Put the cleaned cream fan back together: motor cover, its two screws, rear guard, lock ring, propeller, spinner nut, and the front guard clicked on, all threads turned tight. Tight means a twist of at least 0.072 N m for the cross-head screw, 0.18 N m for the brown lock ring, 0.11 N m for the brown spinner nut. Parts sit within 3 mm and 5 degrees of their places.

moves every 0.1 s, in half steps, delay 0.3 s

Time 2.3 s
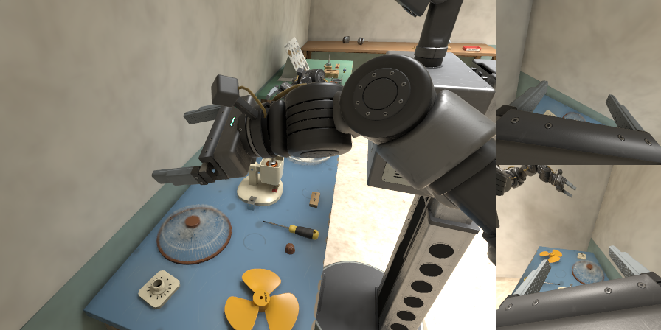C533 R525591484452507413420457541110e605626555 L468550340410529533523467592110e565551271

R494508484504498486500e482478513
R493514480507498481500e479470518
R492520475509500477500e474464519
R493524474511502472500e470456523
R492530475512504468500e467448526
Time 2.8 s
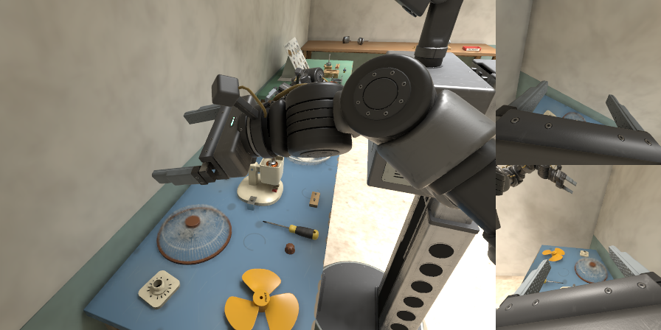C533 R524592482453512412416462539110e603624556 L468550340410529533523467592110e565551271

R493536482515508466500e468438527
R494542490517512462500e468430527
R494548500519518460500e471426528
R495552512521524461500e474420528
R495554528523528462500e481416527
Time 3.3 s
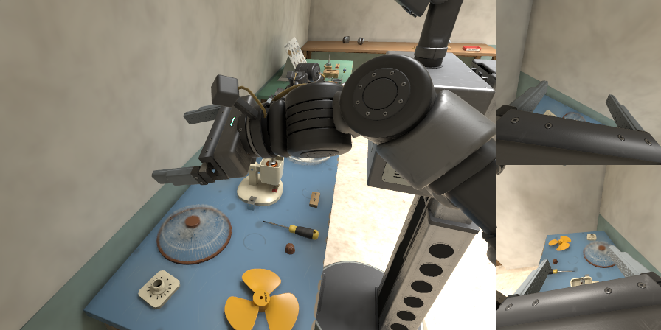C533 R522600476456534417410482540110e595612562 L468550340410529533523467592110e565551271

R495554541521534463500e488414526
R497554555521540466500e494414524
R499550569521546469500e502416524
R501544581519548473500e507416520
R505538588517550477500e513422518
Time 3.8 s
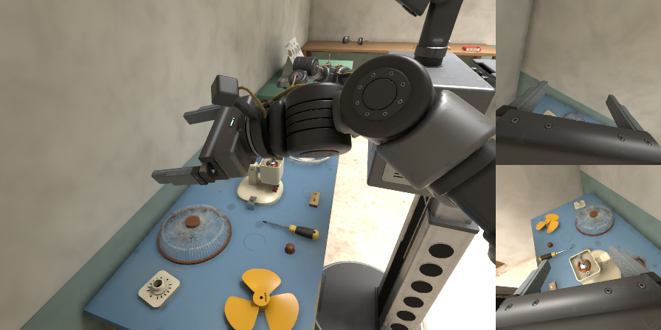C533 R521614482455563437420503560110e590592569 L468550340410529533523467592110e565550271

R507530594516552481500e517426517
R511524596514552485500e520432514
R513518595511550488500e523440509 Le500500500
R515512588509546492500e522448507
R515510582507542496500e524454506
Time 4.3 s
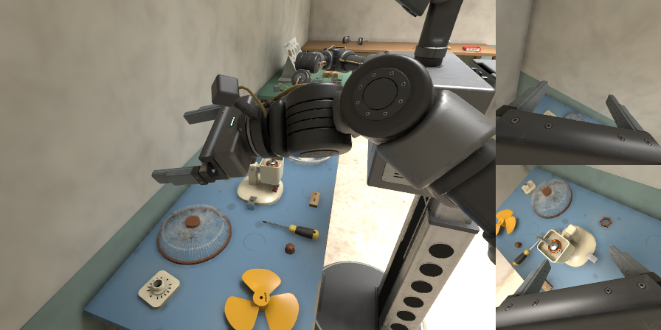C533 R522624504449580469456506589110e592571574 L468550340410529533523467592110e565551271

R516504571506536498500e522460505
R515502561504532499500e518468503
R512500548503526500500e515478503
R510502536503520500500e513484502
R507500523503512500500e506488500
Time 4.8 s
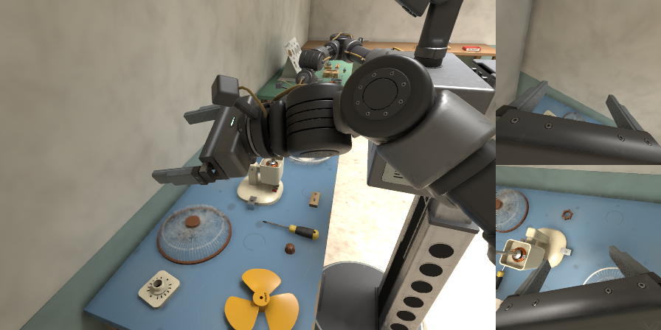C533 R526626525446584494492502600110e599558576 L468550340410529533523467592110e565551271

R503500510e503494500
hold
R500500500
hold
hold
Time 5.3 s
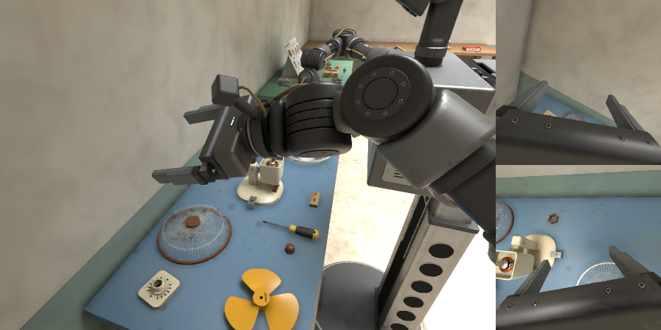C533 R528627532445584503505500600110e602554577 L468550340410529533523467592110e565551271

L494522505497502497460
L487546509493506495460
L475576514489510494460
L469596519487512490460
L466610522485512489460
L466610522485512489500
L466610522484512487500
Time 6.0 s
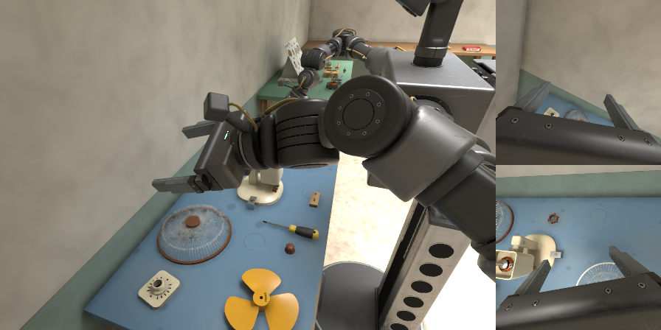C533 R528627532445584503504500600110e602554577 L466558342412533535526470592094e564552271

L466610522484512487500
L467608520485512489500
L467608520485512489500
L467608520485512489500
L467608520485512489500
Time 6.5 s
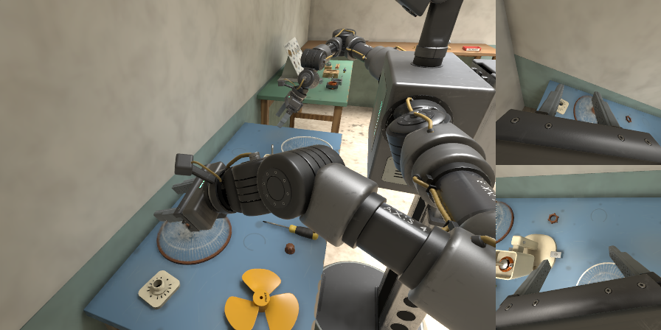C533 R528627532445584503504500600110e602554577 L457587348421547539533480592054e552556273

L469608519484512487500
L467608520484514487500
L467608520485514489500
L467608517485512489500
L467608517485512489500
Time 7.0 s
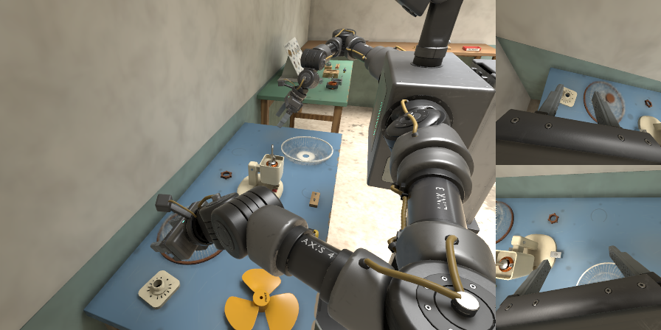C533 R527627531445584503504500600110e602554577 L448616353431560540542489590054e537566278

L467606520485512489500e444546545
L467608520484512487500e444548551
L467602517485512489500
L475586514487510490500
L482560510490506495500
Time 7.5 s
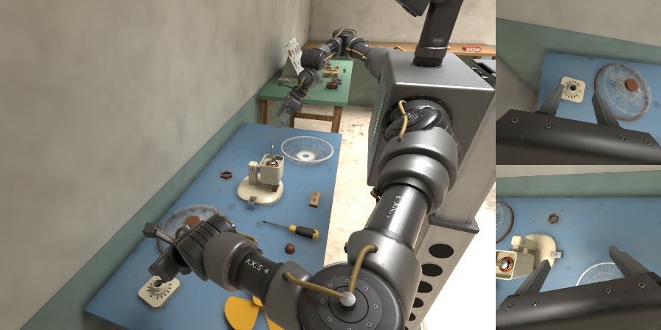C533 R527627531445584503504500600110e602554577 L439644358442572539552496585054e523580288

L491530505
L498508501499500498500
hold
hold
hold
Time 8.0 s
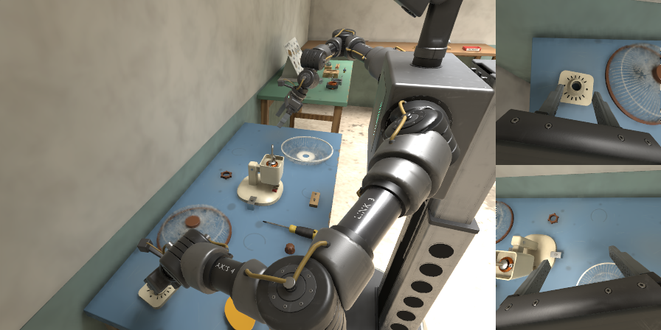C533 R527627532445584503504500600110e602554577 L433663361450579536558500581054e514589299

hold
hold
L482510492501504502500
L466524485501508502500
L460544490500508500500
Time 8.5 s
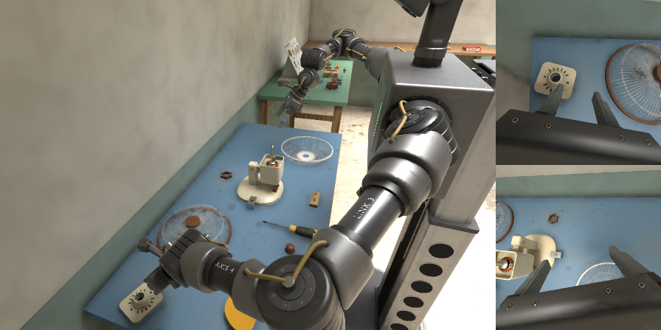C533 R527627532445584503504500600110e602554577 L433663361451580535558500581054e514589299

L460554503500508500500
L471550509
L481536508
L491524505
L495518504
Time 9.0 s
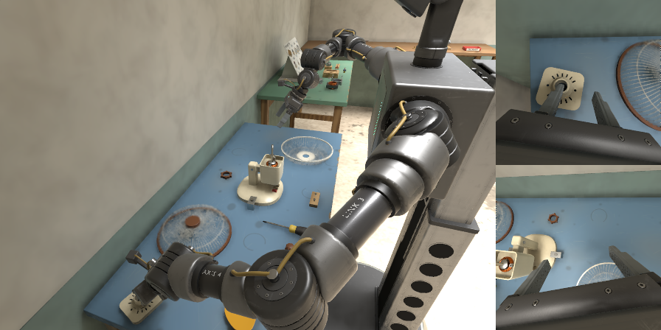C533 R527627531445584503504500600110e602554577 L425672360453579539563499578054e510593305

L498512501
hold
hold
L507492496
L512478490
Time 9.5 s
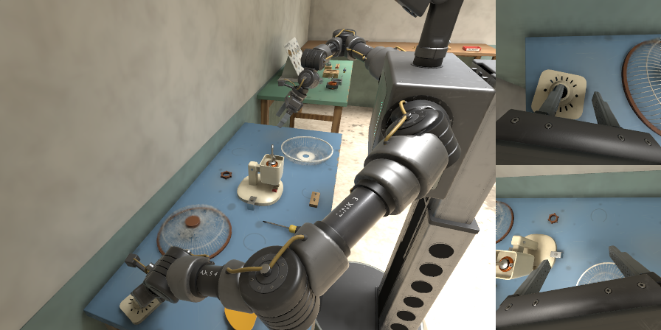C533 R528627532445584503504500600110e602554577 L423676362452579539563500578054e508597310

L505462472500496500500
L495460460501494502500
L478486469
L469520485501498502500
L472538501500498500500
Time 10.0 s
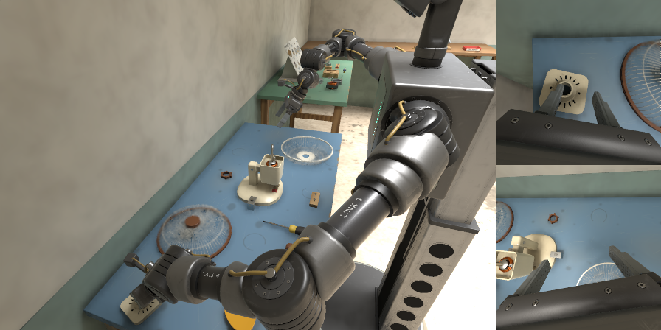C533 R527627531445584503504500600110e602554577 L424671358451579538562500579054e509594306

L478536505
L488524508
L494514505
L498506501
hold
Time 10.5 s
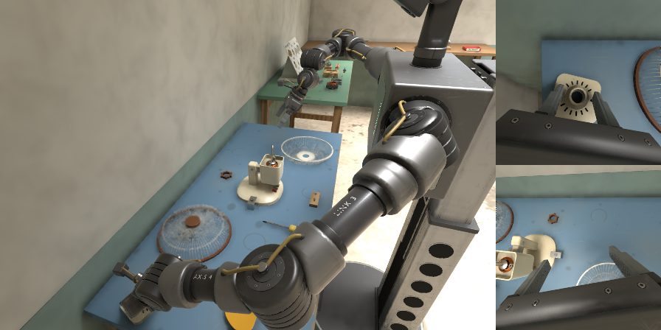C533 R527627532446584503504500600110e602554577 L418677356451578538560500580054e507596310

hold
hold
hold
L500500500500500500467
hold
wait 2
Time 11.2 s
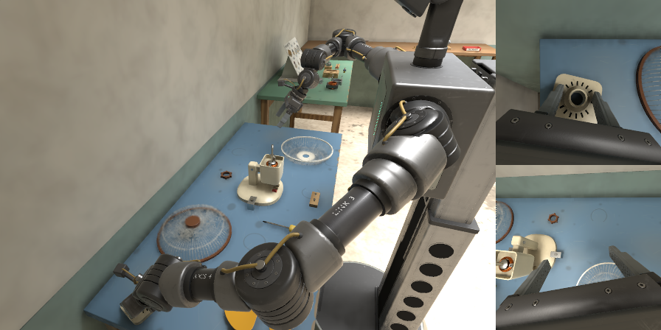C533 R527627531445584503504500600110e602554577 L417678356450578537560500580054e506598312

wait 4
L500498500500500500510
L500498500500500500507
hold
hold
L502498499
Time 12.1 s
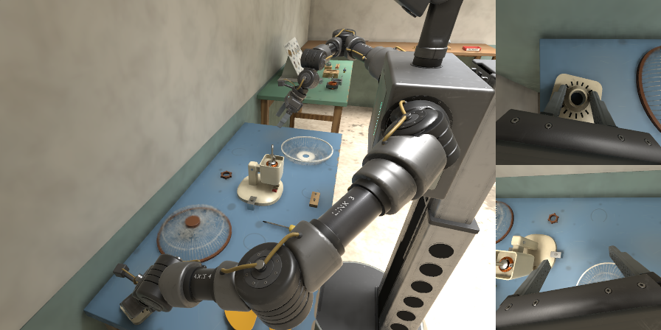C533 R527627531445584503504500600110e602554577 L417678356450578537560500580045e506598312

L506494498
L506494498500500500469
L504496499
hold
hold
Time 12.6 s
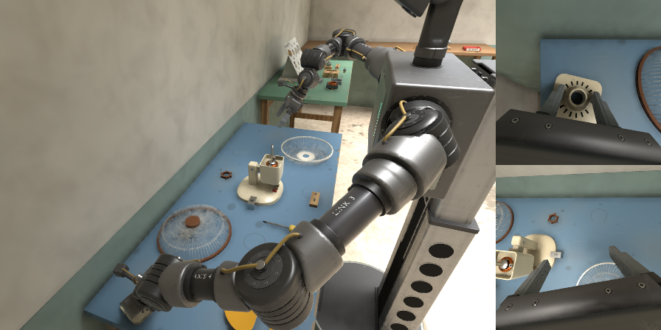C533 R527627532445584503504500600110e602554577 L417677356450578537560500580052e506597311

hold
hold
L500482500
L501462502
L509438511
L521426527
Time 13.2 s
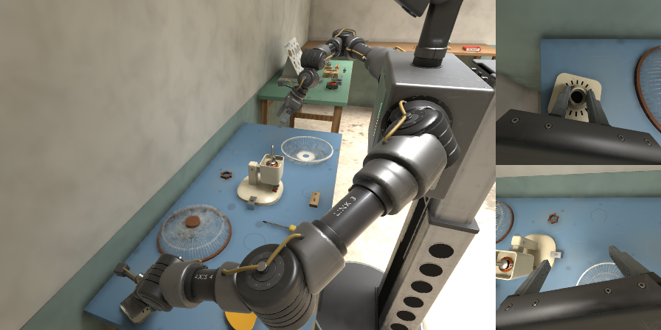C533 R527627532445584503504500600110e602554577 L418677356450578537560500580031e507597311

L535424547500498500500
L546428566
L553432573
L554436575
L554438578502498499500
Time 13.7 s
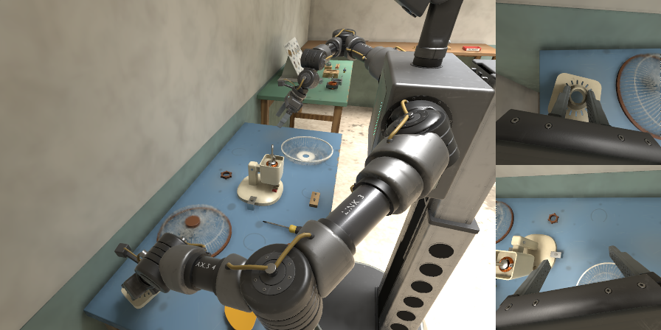C533 R527627531445584503504500600110e602554577 L422662361450578537559500580031e508590305

L555442582
L555448582e475486526
L556452584e471486533
L556456587500498500500e463484545
L557456588e457488561
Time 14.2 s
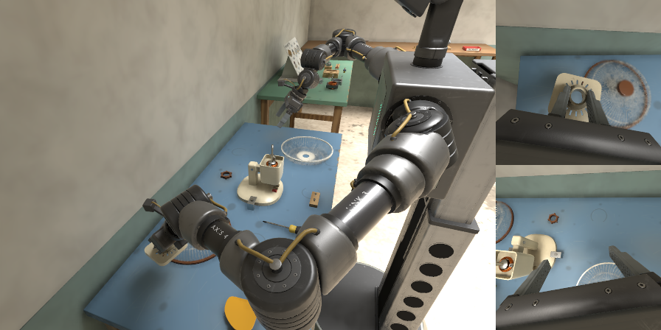C533 R527627531445584503504500600110e602554577 L436646380449578536558500581031e507586305

L557456588e454484569
L557458588499498498500e448470581
L557458588e446444591
L556456589e450416598
L557456588500498500500e455402604
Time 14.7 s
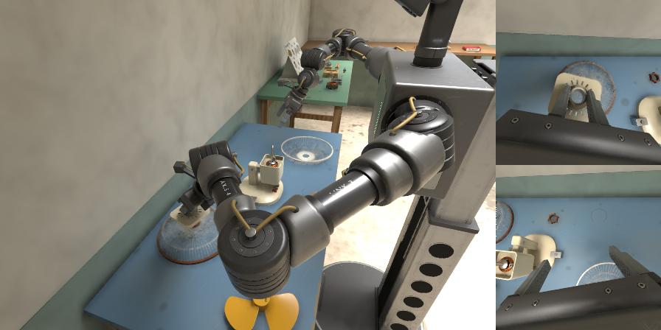C533 R527627531445584503504500600110e602554577 L451634402449578536557500582031e498582317

L559456587e466392614
L560460585500496497500e479388623
L562462584500496497500e494384631
L565468582499494498500e511382638
L568472582500492500500e530380646
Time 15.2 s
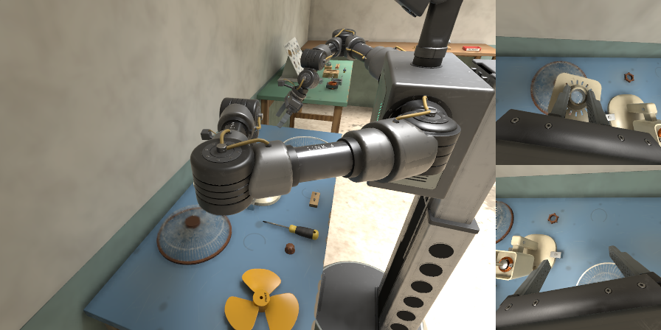C533 R527627532445584503504500600110e602554577 L466623425448578535556500583031e486562343

L572476581500490500500e552384656
L576480577500488500500e573392656
L578486573499486498500e586412650
L581490573500484497500e600428644
L582496572502484499500e598456629
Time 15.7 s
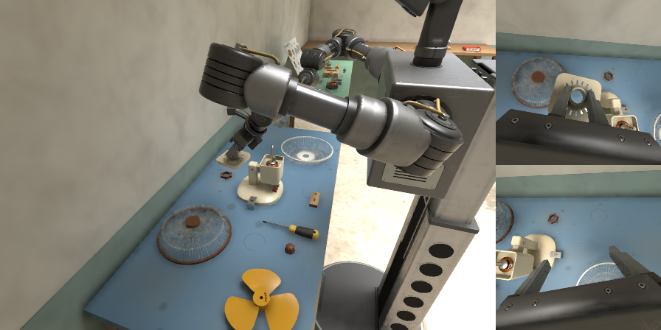C533 R527627532445584503504500600110e602554577 L482615446446578532551500586031e491531380

L584498570500484500500
L586498569500484500500
L579502564500484500500e560528588
L555522545500488500500e522556565
L527544522e491572542
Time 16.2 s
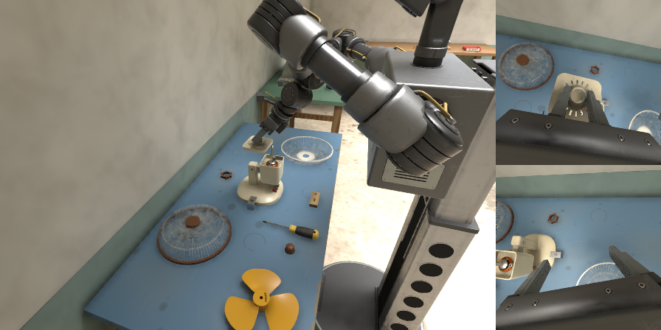C533 R528627532445584503504500600110e602554577 L504613465443578524539500592031e516516415

L507558505e480574525
L500562500e483566520
L499562498e490560519
L500560500e490556516
L500550500e491548511
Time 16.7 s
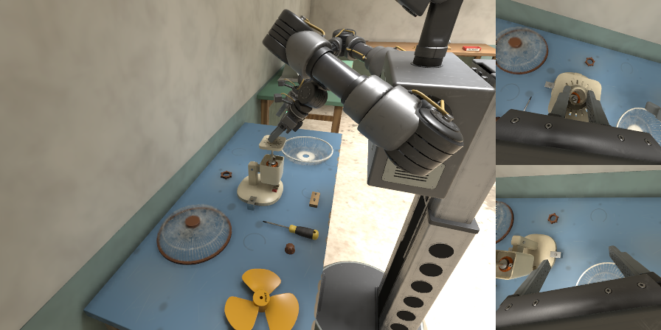C533 R527627532445584503504500600110e602554577 L516620474441579519531500595031e521529430

L499536498502500499500
L499518498
hold
hold
L502500499
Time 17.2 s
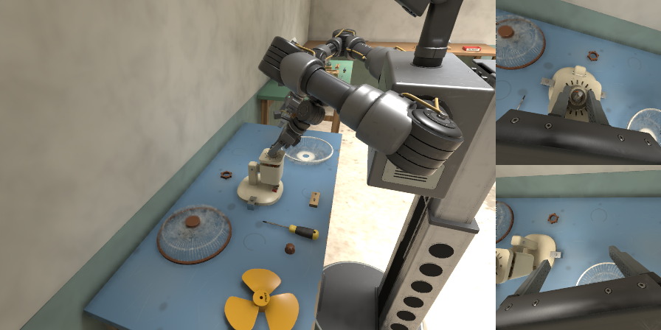C533 R528627532445584503504500600110e602554577 L515634474441579519531500595031e519542434

hold
hold
hold
hold
hold
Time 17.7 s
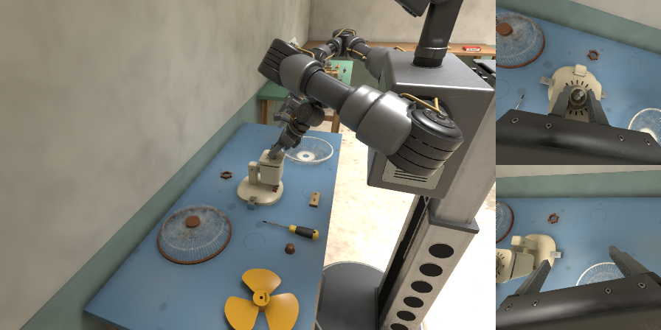C533 R528627532445584503504500600110e602554577 L515635474441579519531500595031e519543434

hold
L497502500
L497510500
L499516498
L502512499
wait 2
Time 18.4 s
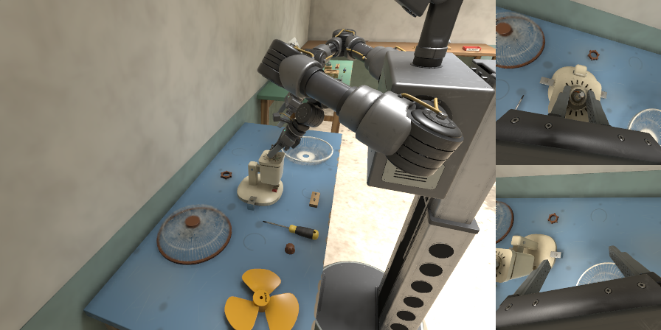C533 R527627532445584503504500600110e602554577 L515636474441579519531500595031e519544434

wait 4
R500502500 L501498502
R500510500e500508500 Le497504497
R500520500e500518500 Le498504494
R500528500e500528500 Le501504492
R500532500e500534500 Le502502490
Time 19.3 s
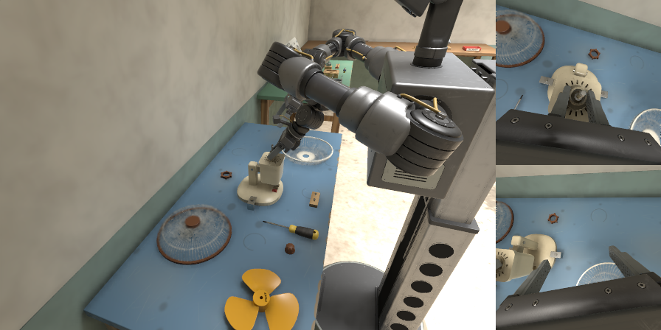C533 R527627532445584503504500600110e602555577 L515637474441579519531500595031e519545434

R502534499e500536500 Le502502490
R502532499e500534500 Le502502490
R500530500e500530500 Le502504490
R500524500e500524500 L502500499
R499514498e500512500
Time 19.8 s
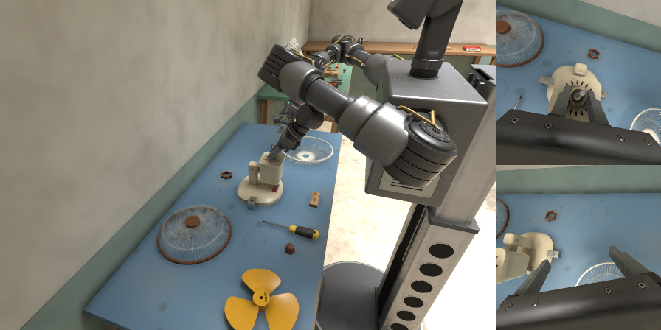C533 R527634532445584503504500600110e602562577 L515637474442579519531499595031e519546433

Re500502500 L500500500
hold
R500498500
hold
hold
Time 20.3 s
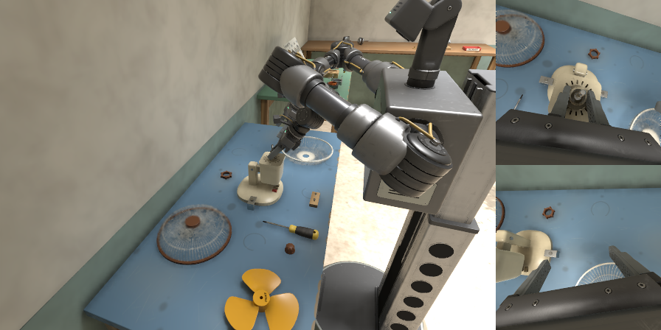C533 R527639532445584503504500600110e602566577 L515637474441579519531500595031e519547431

L500502500499500498500e507492502
L500502500497500500500e512488505
L500504500e511494506
L502508499e501506504
L500512500e494514502
L500512500e491520502
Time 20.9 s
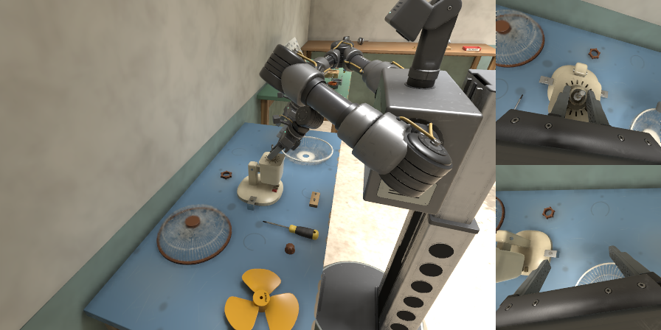C533 R527639532445584503504500600110e602566577 L515637475442579519531500595031e521546432

hold
hold
hold
L500506500499500498519
hold
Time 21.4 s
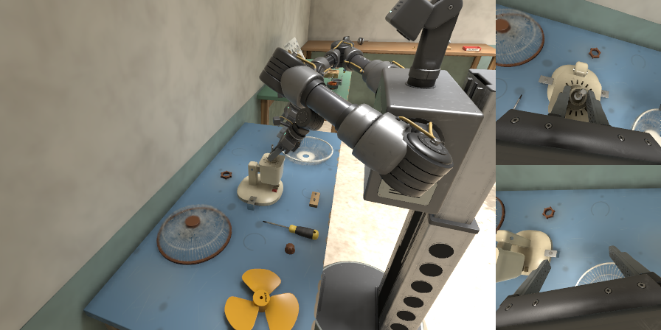C533 R527639531445584503504500600110e602566577 L515639474441579519531500595031e520548432

hold
hold
hold
hold
hold
hold
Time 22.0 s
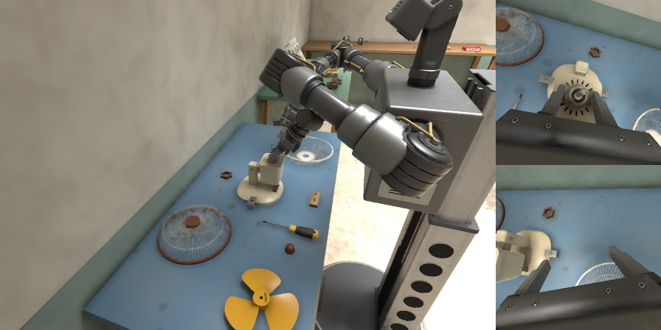C533 R527639532445584503504500600110e602566577 L515640474442579518531501595050e520549432

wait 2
R500490500e500494500 L500490500e500492500
R502474499e500478500 L502474499e500476500
R502458499e500462500 L500458497e500460500
R502446499e500450500 L500448497e502448499
R502446499e500448500 L499446498e500448497
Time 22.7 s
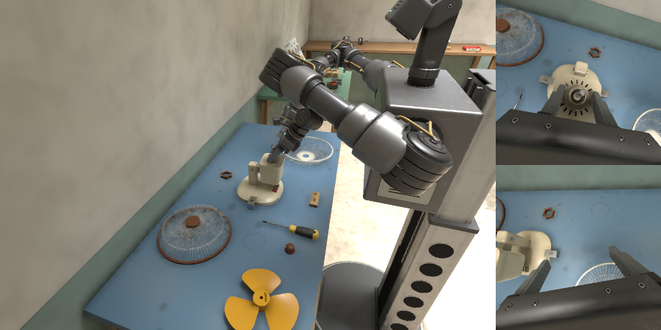C533 R527638532445584503504500600110e602566577 L515638475442579518531501595050e520548432

R499450498e500452500 L500450500e500452500
R499456498e499456498 L500454500e500456500
R500464500e498462501 L500464500e500464503
R500478500e498474501 L500480500e501476504
Le501490504
